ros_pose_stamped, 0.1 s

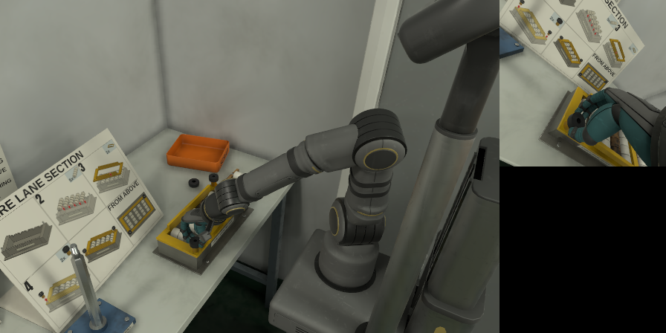R 401 149 855, 0 0 -100, 99 -14 0, 21, tips 13 21 104, 21 55 105, 6 55 105. Base. Camera -45 705 1582, 39 -72 -58, -87 -49 3
pose: {position: {x: 0.4006, y: 0.1494, z: 0.8554}, orientation: {x: -0.755, y: -0.656, z: -0.001, w: 0.001}}
gripper: {position: 0.0213}
thumb: {thumb_x: 0.0127, thumb_y: 0.0209, thumb_z: 0.1042}
index: {index_x: 0.0206, index_y: 0.0551, index_z: 0.1054}
middle: {middle_x: 0.0058, middle_y: 0.0547, middle_z: 0.1049}
base: {forward: 0.0000, left: 0.0000, turn_left: 0.000}

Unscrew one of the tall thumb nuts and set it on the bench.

pose: {position: {x: 0.3999, y: 0.1505, z: 0.8552}, orientation: {x: -0.646, y: -0.763, z: 0.000, w: 0.001}}
gripper: {position: 0.0067}
thumb: {thumb_x: 0.0144, thumb_y: 0.0388, thumb_z: 0.0990}
index: {index_x: 0.0189, index_y: 0.0450, index_z: 0.1024}
middle: {middle_x: 0.0054, middle_y: 0.0468, middle_z: 0.1017}
